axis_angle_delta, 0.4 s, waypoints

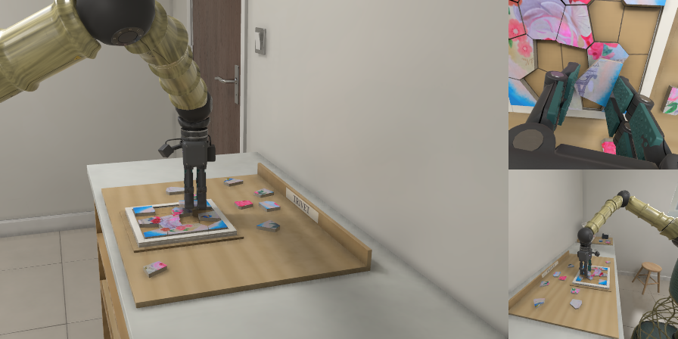R 701 -53 868, 0 -1 -100, 23 97 -1, 44. Camera 365 -1326 1342, 34 89 -29, 94 -35 2

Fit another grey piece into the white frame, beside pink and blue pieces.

position: -0.2 4.6 -0.6; rotation: 0.06 -0.02 1.00 11.5; gripper: 4.0
